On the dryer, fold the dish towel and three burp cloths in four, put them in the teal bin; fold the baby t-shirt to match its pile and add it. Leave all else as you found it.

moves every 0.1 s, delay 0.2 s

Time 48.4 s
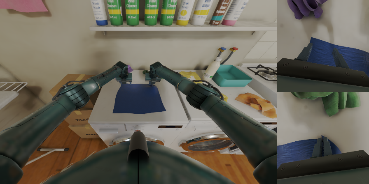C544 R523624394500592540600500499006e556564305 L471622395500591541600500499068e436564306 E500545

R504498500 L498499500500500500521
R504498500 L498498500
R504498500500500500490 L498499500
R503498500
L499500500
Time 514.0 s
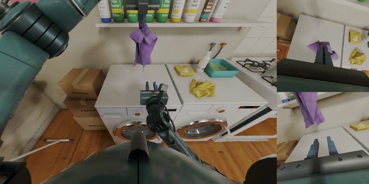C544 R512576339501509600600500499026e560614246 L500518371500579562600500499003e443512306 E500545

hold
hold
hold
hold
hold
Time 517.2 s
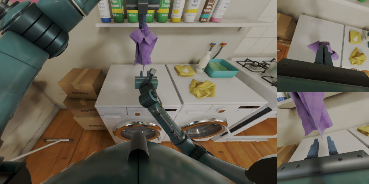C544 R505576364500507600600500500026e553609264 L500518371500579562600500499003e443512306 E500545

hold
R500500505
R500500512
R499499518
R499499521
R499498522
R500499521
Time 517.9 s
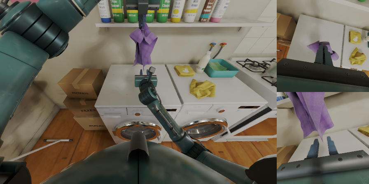C544 R505576367500507600600500500026e552608267 L500518371500579562600500499003e443512306 E500545

R500499518
R500499514
R499499508
hold
hold
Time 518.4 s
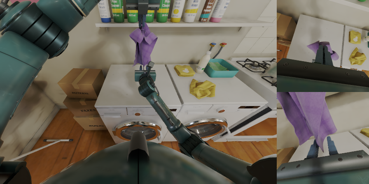C544 R505575379500507600600499500026e550604273 L500518371500579562600500499003e443512306 E500545

hold
R500500500500501500488
hold
hold
hold
R500500500500500500486
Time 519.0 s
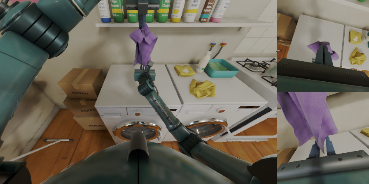C544 R505575379501507600600500499014e549604273 L500518371500579562600500499003e443512306 E500545

hold
hold
hold
hold
hold
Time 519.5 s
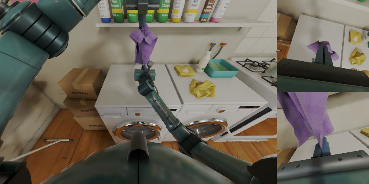C544 R505575379501507600600500499002e549604273 L500518371500579562600500499003e443512306 E500545

hold
hold
hold
hold
hold
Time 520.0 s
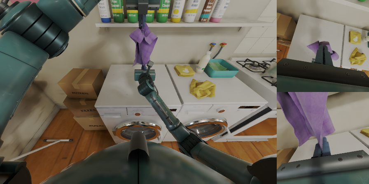C544 R505575379501507600600500499002e549604273 L500518371500579562600500499003e443512306 E500545

hold
hold
hold
hold
hold
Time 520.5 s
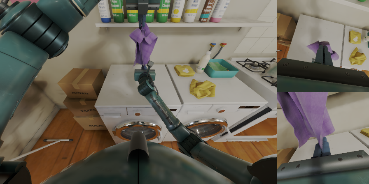C544 R505575379501507600600500499002e549604273 L500518371500579562600500499003e443512306 E500545

hold
hold
hold
hold
hold
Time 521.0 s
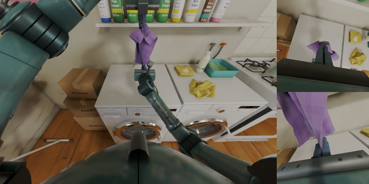C544 R505575379501507600600500499002e549604273 L500518371500579562600500499003e443512306 E500545

hold
R502498500499498498500 L497501500
R504496499498497496500 L495503501
R505495499497497494500 L493504501501500500500
R505494499497497492500 L492504500
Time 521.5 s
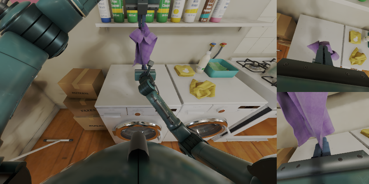C544 R505575379499508600600498501002e550604274 L499519371500579562600500499003e442512306 E500545

R507493499497496491500 L490505500501499500500
R508493499496495490500 L489506500501499500500
R509492499495494489500 L489507500501500500500
R509491498495494488500 L488507501501500500500
R510491498495494487500 L487507501501500500500
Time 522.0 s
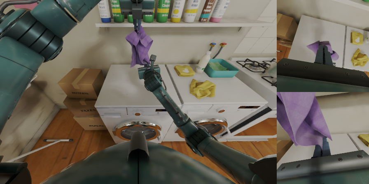C544 R509572379494515599598483509002e557601277 L494521372500578563600500500003e437515307 E500545

R511490498495494487500e524483514 L486508501502500500500
R511490498495493486500 L485508501
R511490498494493486500 L485508500502500500500e481504498
R512489498494493485500 L484509500e481505498
R512488498494493485500 L484510500502500500500
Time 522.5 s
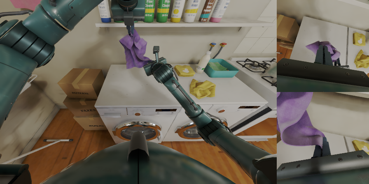C544 R515567378487526596590462522002e569593284 L487525372500576565600500500003e428519307 E500545

R509485498494492484500 L487513500503500500500
R504482497493492484500 L489516500505499500500
R502479497493492484500 L490518500506499500500
R501479497493493484500 L490518499506500500500
R501479497494493484500 L491517499506500500500
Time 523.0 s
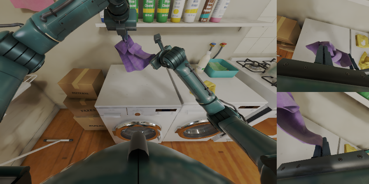C544 R519559376484542589572443540002e578581291 L480532372500571570600500500003e419524307 E500545

R501479496494492485500 L491517499506500500500
R502479496494492485500 L491517499506500500500
R503479497494493485500 L491517499506500499500
R502480497494493485500 L491517499506500499500
R501480497494493485500 L492517499506500500500
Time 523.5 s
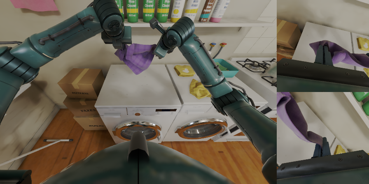C544 R520547375486556582547431555002e578565300 L475541372500563578600501500003e410532305 E500545

R497478496495493486500 L501518497507500500500
R494476495495494488500 L510520495509500500500e500512500
R492476495495495490500 L515520494510500500500e505511502
R491476495496495490500 L516519493510500500500
R491478496497496491500 L516517493510500500500
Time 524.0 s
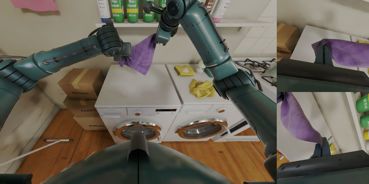C544 R519536373492567574522429567002e574550305 L475551370500551586600500500003e405539303 E500545

R492479496497496492500 L515516494509500500500
R493482496497496492500 L513515495508500500500
R494484497497496493500 L511514495507500500500
R494486497498497494500 L509511496506500500500
R496489498498498495500e495483499 L508509497505500499500
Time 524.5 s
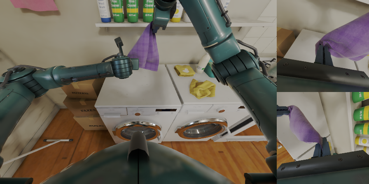C544 R515525371498573569506432573002e566536308 L483560367500536593600501500003e409546304 E500545

R498493498e499488499
R500497500
L500500500
hold
hold
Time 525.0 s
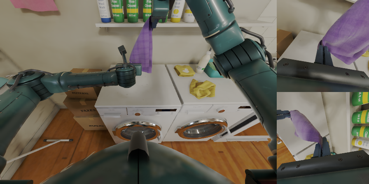C544 R513521370501574567501433574002e564529308 L486563366500531595600500500003e411550305 E500545

hold
hold
R499500501
hold
R500500500
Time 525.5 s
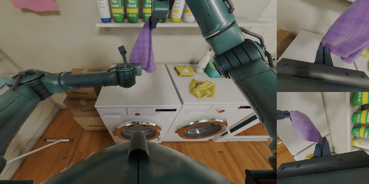C544 R513521370500574567501433574002e564529308 L486563366500531595600500500003e411550305 E500545

hold
hold
L500500500500500500523
hold
hold
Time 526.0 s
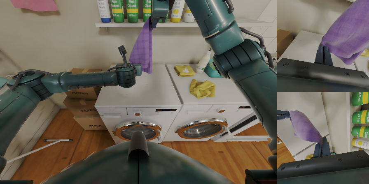C544 R513521370500574567501433574002e564529308 L486563366500531595600500500003e411550305 E500545

hold
hold
hold
hold
hold
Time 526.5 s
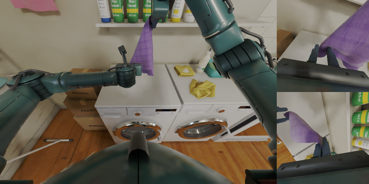C544 R513521370500574567501433574002e564529308 L486563366500531595600500500026e411550305 E500545

L500500499
L499503494501500500500
L499506489503500500500
L498509483505500500500
L498510479505500500500e496508497
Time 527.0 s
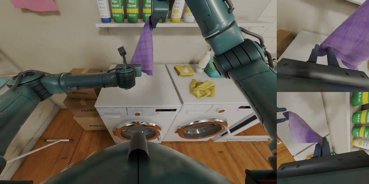C544 R513521370500574567501433574002e564529308 L485564364500530595600500500026e411550305 E500545

L498512476506500500500e496509497
L498513474506500500500e498511497
L497514473506500500500e499514496
L497513474507500500500e500512497
L498513475506500500500
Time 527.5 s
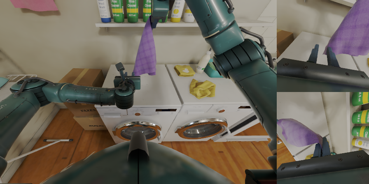C544 R513521370500574567501433574002e564529308 L484570352501520598600500499026e409555303 E500545

L499512477505500500500
L499510481505500500500
L499507486504500500500
L499504492
hold
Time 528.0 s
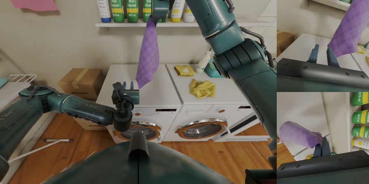C544 R513521370500574567501433574002e564529308 L483576340501509600600500499026e410562301 E500545

hold
hold
hold
hold
L500500501
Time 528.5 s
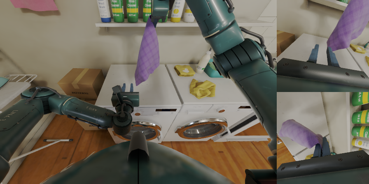C544 R513521370500574567501433574002e564529308 L483576339501509600600500499026e410563301 E500545

hold
hold
hold
hold
hold
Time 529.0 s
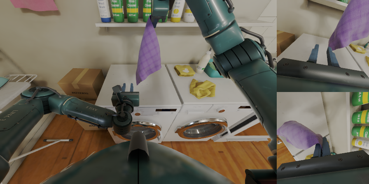C544 R513521370500574567501433574002e564529308 L483576339501509600600500499026e410563301 E500545

hold
hold
hold
hold
hold
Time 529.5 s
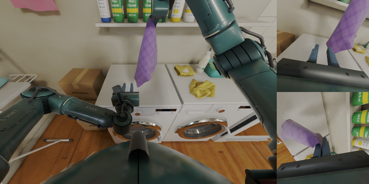C544 R513521370500574567501433574002e564529308 L483576339501509600600500499026e410563301 E500545

hold
hold
hold
hold
hold
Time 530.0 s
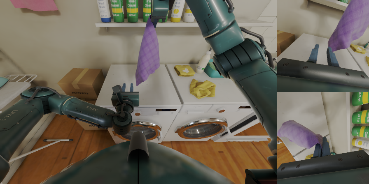C544 R513521370500574567501433574002e564529308 L483576339501509600600500499026e410563301 E500545

hold
hold
hold
hold
hold
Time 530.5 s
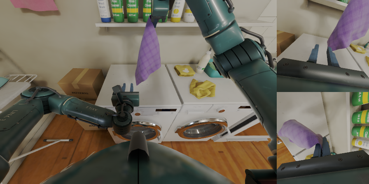C544 R513521370500574567501433574002e564529308 L483576339501509600600500499026e410563301 E500545

hold
hold
hold
hold
hold
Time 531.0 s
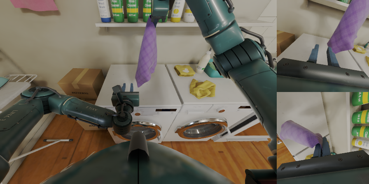C544 R513521370500574567501433574002e564529308 L483576339501509600600500499026e410563301 E500545

hold
hold
hold
hold
hold
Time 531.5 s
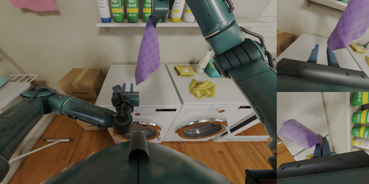C544 R513521370500574567501433574002e564529308 L483576339501509600600500499026e410563301 E500545

hold
hold
hold
hold
hold
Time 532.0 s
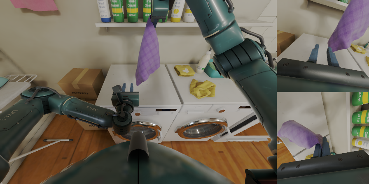C544 R513521370500574567501433574002e564529308 L483576339501509600600500499026e410563301 E500545

hold
hold
hold
hold
hold
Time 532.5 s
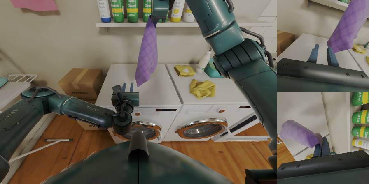C544 R513521370500574567501433574002e564529308 L483576339501509600600500499026e410563301 E500545

hold
hold
hold
hold
hold
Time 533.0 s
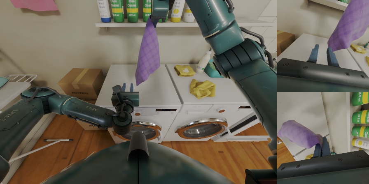C544 R513521370500574567501433574002e564529308 L483576339501509600600500499026e410563301 E500545

hold
hold
hold
hold
hold
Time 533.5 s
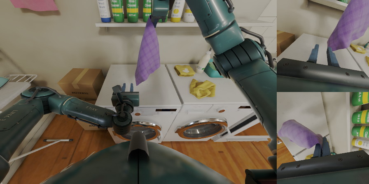C544 R513521370500574567501433574002e564529308 L483576339501509600600500499026e410563301 E500545

hold
hold
hold
hold
hold
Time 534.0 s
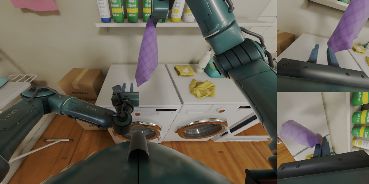C544 R513521370500574567501433574002e564529308 L483576339501509600600500499026e410563301 E500545

R499500500500501501500
R498500500500504503500e502495499
R497500500500506504500
R497499501500507505500e500494499
R496500501500507505500
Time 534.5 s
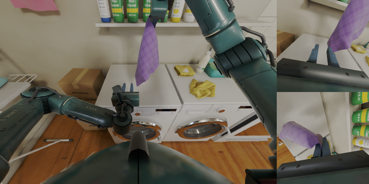C544 R513521370501574567505433574002e564528308 L483576339501509600600500499026e410563301 E500545

R496500501500508506500
R495500500500509507500
R495499500500511507500
R495499501500512508500
R495499501500512509500
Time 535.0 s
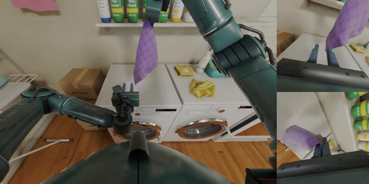C544 R511520371503574567524434571002e562527308 L483576339501509600600500499026e410563301 E500545

R495500501500512509500
R494500501500512509500
R494499501500513509500
R493499501500514509500
R493499501501514510500
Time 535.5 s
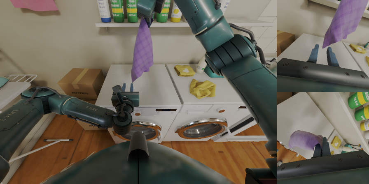C544 R508520371506574567549439563002e557527308 L483576339501509600600500499026e410563301 E500545

R493500501501514510500
R494500501500514510500
R493500500500514510500
R493499500500515511500
R493499501500515511500
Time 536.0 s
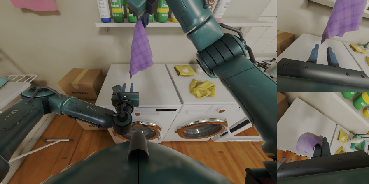C544 R504520372510575565573450547002e550526308 L483576339501509600600500499026e410563301 E500545

R494499501501514510500
R493500501501514510500
R493500501500514510500
R493499501500514510500
R494499500500513509500
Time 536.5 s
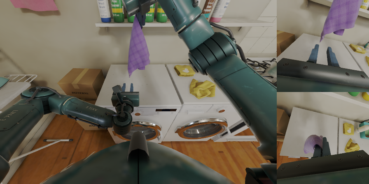C544 R500520372513577563591465524002e544526308 L483576339501509600600500499026e410563301 E500545

R494500500500513509500
R494500501501512509500
R494500501501512509500
R494500500500511508500
R495499500500510507500e495491498
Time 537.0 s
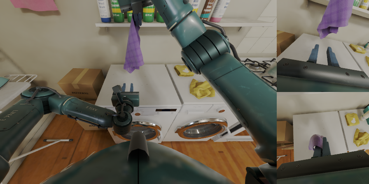C544 R497520372515578560598481501002e538524306 L483576339501509600600500499026e410563301 E500545

R495499500500510507500e500490497
R496500500500509507500e499491498
R496500500500508506500e498493498
R496500500500507505500e497494498
R496500500500506505500
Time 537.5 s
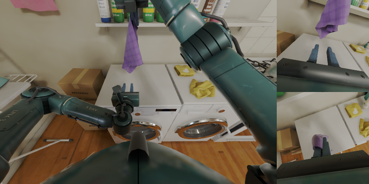C544 R495519372515580558598494483002e535520305 L483577339501509600600500499026e410563301 E500545

R497500501500505504500
hold
R500500500500501501500
hold
hold
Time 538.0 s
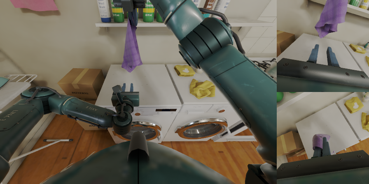C544 R493519373515581557597499475002e533518304 L483576339501509600600500499026e410563301 E500545

hold
hold
hold
hold
hold
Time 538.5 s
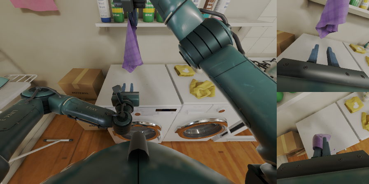C544 R493520373515581557597500475002e534519304 L483576339501509600600500499026e410563301 E500545

hold
hold
hold
hold
hold
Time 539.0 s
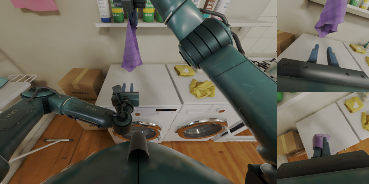C544 R493520373515581557597500475002e534519304 L483576339501509600600500499026e410563301 E500545

hold
hold
hold
hold
hold
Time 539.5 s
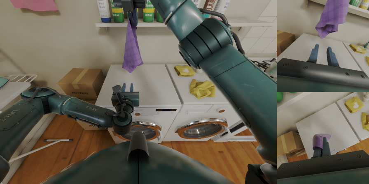C544 R493520373515581557597500475002e534519304 L483576339501509600600500499026e410563301 E500545

hold
hold
hold
hold
hold
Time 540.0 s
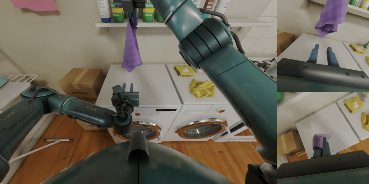C544 R493520373515581557597500475002e534519304 L483576339501509600600500499026e410563301 E500545

hold
hold
hold
hold
hold
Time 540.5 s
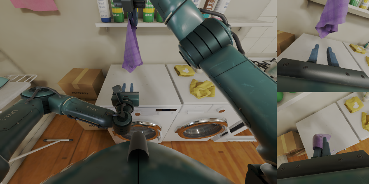C544 R493520373515581557597500475002e534519304 L483576339501509600600500499026e410563301 E500545

hold
hold
hold
hold
hold
